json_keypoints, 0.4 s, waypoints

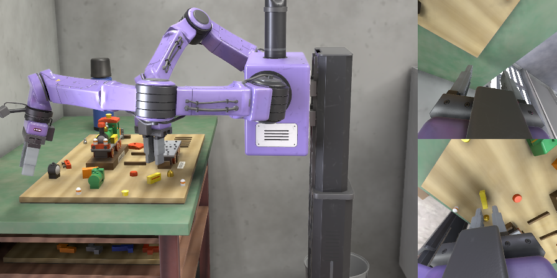R 382 122 81, -1 -1 -100, 88 -47 0, 23. L 676 299 107, 25 13 -96, -46 89 0, 66. Base. Camera 53 1684 526, 11 -96 -24, -99 -11 -2
{"right": {"points": [383.0, 123.6, 201.3, 363.0, 132.4, 81.3, 400.9, 112.0, 81.2]}, "left": {"points": [646.0, 283.9, 222.0, 656.2, 337.6, 106.9, 695.4, 261.2, 106.8]}, "base": [0.0, 0.0, 0.000]}

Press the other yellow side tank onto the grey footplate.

{"right": {"points": [382.6, 138.6, 185.3, 363.3, 148.6, 65.3, 401.1, 128.1, 65.2]}, "left": {"points": [645.4, 281.8, 221.8, 656.4, 335.6, 106.8, 695.6, 259.2, 106.8]}, "base": [0.2, 0.0, 0.000]}
